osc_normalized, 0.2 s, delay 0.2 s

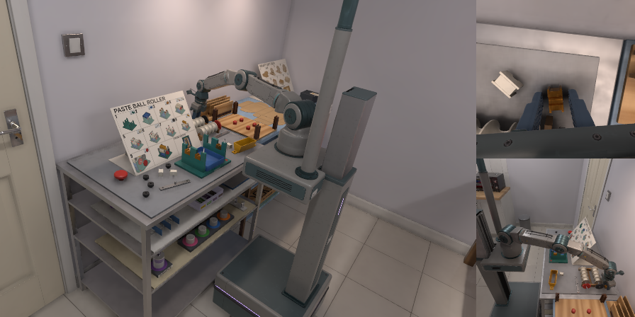R 788 -181 30, 20 4 -98, 20 -98 0, 35. Base. Camera -427 1211 804, 47 -74 -48, -80 -58 12

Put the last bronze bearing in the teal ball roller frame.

[-0.005, 0.001, -0.003, 0.000, 0.000, 0.014, 1.00, 0.000, 0.000, 0.000]
